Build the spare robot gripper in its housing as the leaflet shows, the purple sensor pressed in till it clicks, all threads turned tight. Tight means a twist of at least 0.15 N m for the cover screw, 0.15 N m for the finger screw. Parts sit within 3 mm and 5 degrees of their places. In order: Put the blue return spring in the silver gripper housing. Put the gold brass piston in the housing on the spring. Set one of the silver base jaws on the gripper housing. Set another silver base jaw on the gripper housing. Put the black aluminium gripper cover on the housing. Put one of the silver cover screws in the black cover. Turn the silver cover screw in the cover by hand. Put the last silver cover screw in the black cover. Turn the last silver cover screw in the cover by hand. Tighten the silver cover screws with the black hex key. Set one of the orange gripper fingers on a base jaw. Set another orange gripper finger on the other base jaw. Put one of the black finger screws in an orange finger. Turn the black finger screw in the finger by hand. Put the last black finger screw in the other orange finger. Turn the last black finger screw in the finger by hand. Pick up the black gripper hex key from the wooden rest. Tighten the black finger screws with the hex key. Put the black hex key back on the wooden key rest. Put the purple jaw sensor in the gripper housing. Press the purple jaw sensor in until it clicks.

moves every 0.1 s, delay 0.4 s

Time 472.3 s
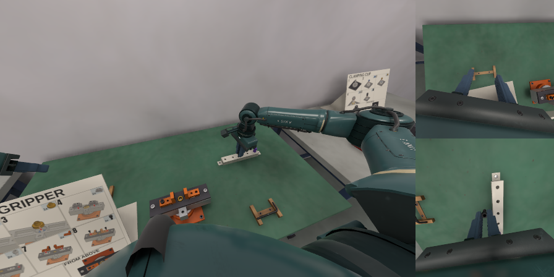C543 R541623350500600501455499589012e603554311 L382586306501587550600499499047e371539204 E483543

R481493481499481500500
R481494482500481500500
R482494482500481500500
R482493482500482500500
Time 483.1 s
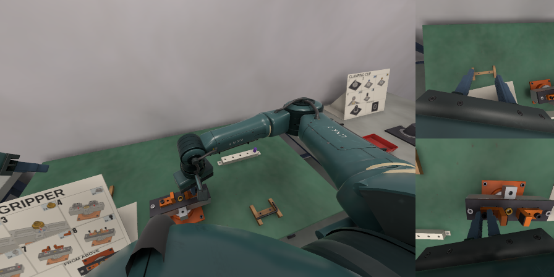C543 R496620307501600501406502465012e566556325 L382586306501587550600499499047e371539204 E483543

R500499500500556500500e500507498
R500499499500556500500
R500499500499556500500
R499499500499556501500
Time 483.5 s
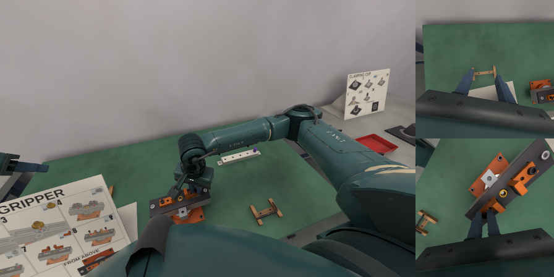C543 R496620307501600500407501537012e567559324 L382586306501587550600499499047e371539204 E483543

R500499500500556500500
R500499500500556500500
R500499500500556500500
R500499500499556500500e500508497
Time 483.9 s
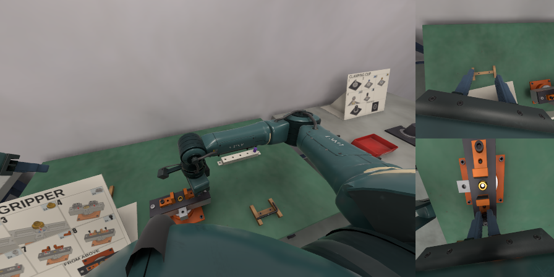C543 R496620307501600499474501597012e568564323 L382586306501587550600499499047e371539204 E483543

R499499500499556500500
R499499500500556500500
R500499500500556500500
R500498500499556501500
